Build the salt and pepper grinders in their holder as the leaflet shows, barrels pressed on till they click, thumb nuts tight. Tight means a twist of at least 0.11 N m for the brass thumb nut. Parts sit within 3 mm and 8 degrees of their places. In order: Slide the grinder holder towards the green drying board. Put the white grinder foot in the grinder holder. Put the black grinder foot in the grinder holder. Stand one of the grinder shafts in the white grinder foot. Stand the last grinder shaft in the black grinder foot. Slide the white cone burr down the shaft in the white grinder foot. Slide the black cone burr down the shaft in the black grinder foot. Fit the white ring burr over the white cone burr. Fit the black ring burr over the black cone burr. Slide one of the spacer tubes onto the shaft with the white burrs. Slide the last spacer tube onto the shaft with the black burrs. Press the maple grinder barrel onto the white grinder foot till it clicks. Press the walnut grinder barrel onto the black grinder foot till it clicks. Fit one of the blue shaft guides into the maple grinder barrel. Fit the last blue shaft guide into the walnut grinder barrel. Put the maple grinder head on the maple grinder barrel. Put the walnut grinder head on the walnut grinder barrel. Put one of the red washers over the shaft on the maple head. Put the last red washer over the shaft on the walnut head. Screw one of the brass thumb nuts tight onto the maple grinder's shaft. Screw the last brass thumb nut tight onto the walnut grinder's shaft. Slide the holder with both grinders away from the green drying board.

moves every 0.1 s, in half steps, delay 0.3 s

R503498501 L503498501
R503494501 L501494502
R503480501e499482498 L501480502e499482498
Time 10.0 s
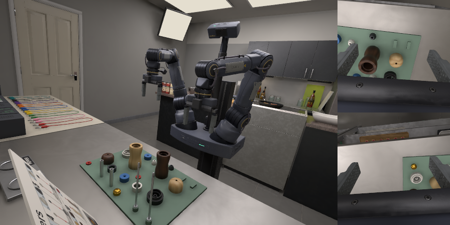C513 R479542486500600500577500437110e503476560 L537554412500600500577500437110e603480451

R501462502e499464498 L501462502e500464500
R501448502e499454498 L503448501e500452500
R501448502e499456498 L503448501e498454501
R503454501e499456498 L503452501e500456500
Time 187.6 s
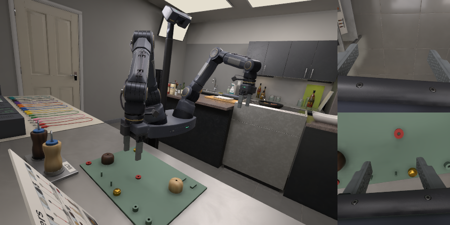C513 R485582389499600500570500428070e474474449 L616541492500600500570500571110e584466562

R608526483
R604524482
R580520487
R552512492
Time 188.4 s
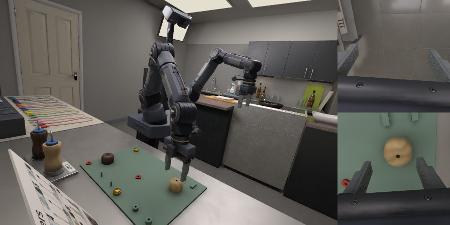C513 R520591383499600500570500428070e494485440 L616541492500600500570500571110e584466562

hold
hold
R500512500500498500500
R499528498
R498546501
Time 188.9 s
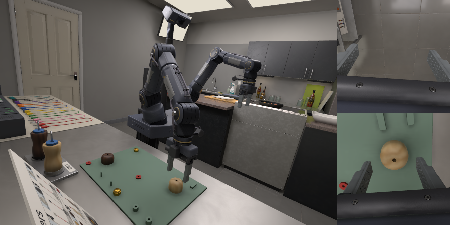C513 R520592383500600500570500428070e493485440 L616541492500600500570500571110e584466562

R499550503
R499542503
R499530503
R499514503
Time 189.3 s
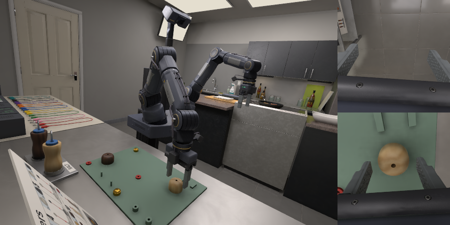C513 R520600382500600500570500429070e495489436 L616541492500600500570500571110e584466562

hold
hold
R500496500500500500475
hold
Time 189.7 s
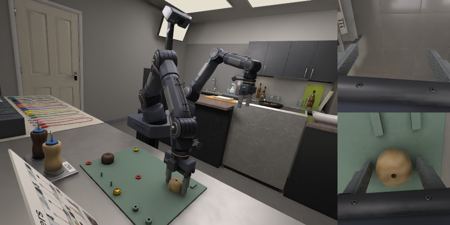C513 R520604383500600500570500429070e496492435 L616541492500600500570500571110e584466562

hold
hold
hold
hold
hold
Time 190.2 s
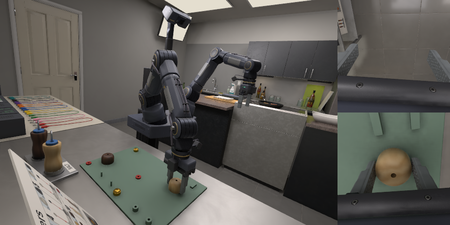C513 R520604382500600500570500429053e496492435 L616541492500600500570500571110e584466562

hold
R494484502
R486466503
R455452505500498500500
R426450507502496499500
R405448506502494499500
R403448507500494500500
